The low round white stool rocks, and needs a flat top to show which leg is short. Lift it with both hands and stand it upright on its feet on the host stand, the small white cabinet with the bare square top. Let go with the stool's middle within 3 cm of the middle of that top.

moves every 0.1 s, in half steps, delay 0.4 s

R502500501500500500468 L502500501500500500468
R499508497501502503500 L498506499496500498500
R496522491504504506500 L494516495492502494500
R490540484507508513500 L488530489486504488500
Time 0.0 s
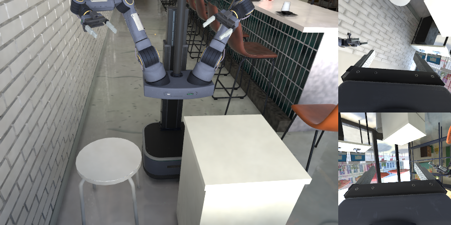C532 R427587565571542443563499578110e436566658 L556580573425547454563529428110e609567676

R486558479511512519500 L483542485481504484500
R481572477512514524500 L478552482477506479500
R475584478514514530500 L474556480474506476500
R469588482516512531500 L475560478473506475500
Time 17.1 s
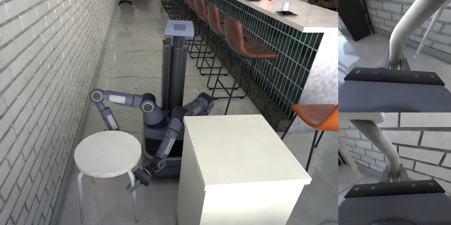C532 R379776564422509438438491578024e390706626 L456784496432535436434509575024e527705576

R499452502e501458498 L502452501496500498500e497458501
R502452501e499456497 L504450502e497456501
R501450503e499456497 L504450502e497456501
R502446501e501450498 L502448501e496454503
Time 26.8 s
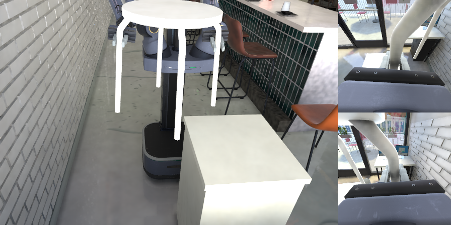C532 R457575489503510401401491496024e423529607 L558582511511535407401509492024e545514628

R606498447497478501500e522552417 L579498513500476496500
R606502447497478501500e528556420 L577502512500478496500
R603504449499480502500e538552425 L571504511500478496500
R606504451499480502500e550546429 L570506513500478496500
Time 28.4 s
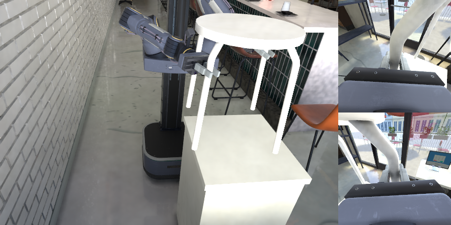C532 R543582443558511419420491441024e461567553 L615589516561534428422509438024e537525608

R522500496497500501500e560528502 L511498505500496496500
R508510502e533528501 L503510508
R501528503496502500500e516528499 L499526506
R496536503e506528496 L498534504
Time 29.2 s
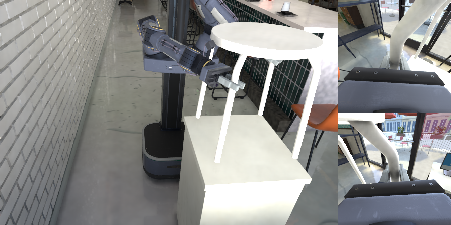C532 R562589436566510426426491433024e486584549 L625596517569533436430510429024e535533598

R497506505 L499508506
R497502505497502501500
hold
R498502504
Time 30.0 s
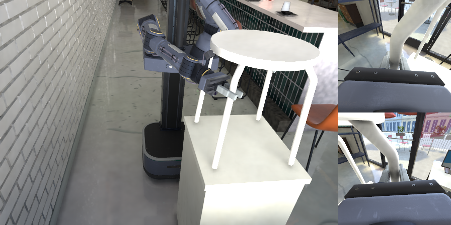C532 R561596436566510426426491433024e486588549 L625603516568534435429509430024e538534594

R498506504497500501540 L500504504503500499540
R498506504499500502540 L498504504503500499540
R500500504500500500537 L499500502503500499540
L499498502501500498532
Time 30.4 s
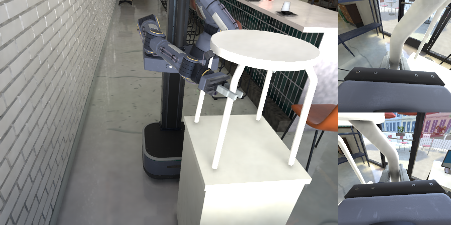C532 R561596436566510426426491433024e486588549 L625603516568534435429509430024e538534594

L501498503500500500500
hold
hold
hold
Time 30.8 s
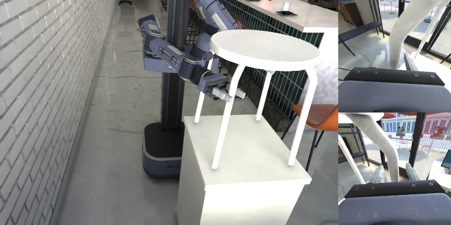C532 R561598435566510426426490433070e486589549 L625604516568535436429510430061e538534593

R497496505 L497496505
R484494514 L488492514
R465492525 L476484526
R439490536 L458476539
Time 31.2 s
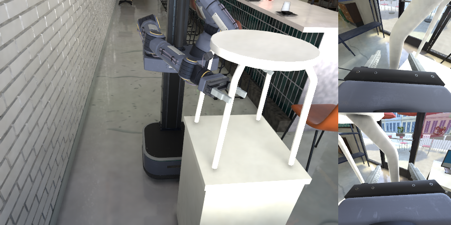C532 R561598435566510426426490433078e486589549 L625604517568535436429510430078e538534593

R424488547 L445470550
R415488551 L441468558
R420488551 L443470558
R421490549 L443470558
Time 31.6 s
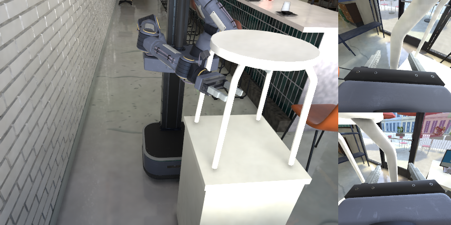C532 R557597438566510426426490433078e478587548 L622602520568535436429510430078e536533596

R430490545 L445470555
R444492534 L446470553
R465492525 L449472550
R484494514 L462478539
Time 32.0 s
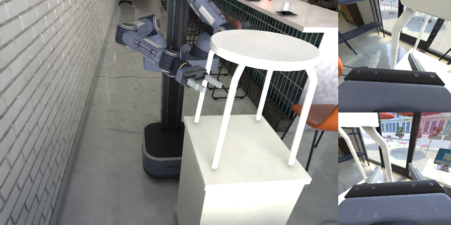C532 R540595448566510425426490433078e453582551 L610596531568535436429510430078e522533611

R495496506 L474486529
R502498501 L490492515
hold
hold
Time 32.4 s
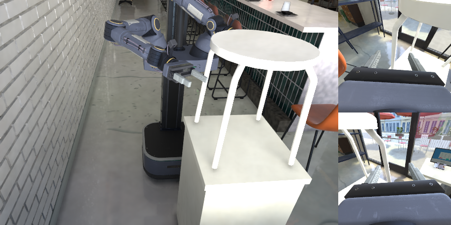C532 R529594454566510426426490433078e439580556 L598591542568535436429510430078e507541628

hold
hold
hold
R503498504 L503500504
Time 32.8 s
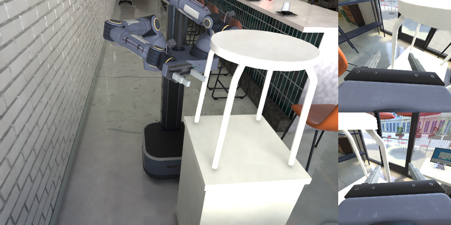C532 R529594455566510426426491433078e438580556 L596589544568535436429510430078e502547634

hold
hold
hold
hold
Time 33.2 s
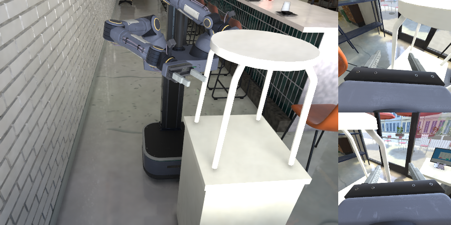C532 R529594455566510426426491433078e438580556 L596589544568535436429510430078e502547634

hold
hold
hold
hold
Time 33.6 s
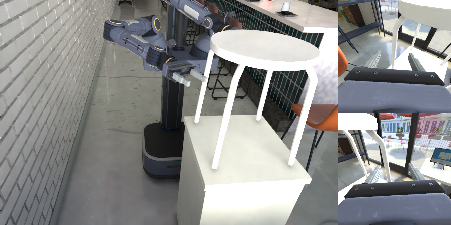C532 R529594455566510426426491433078e438580556 L596589544568535436429510430078e502547634

done
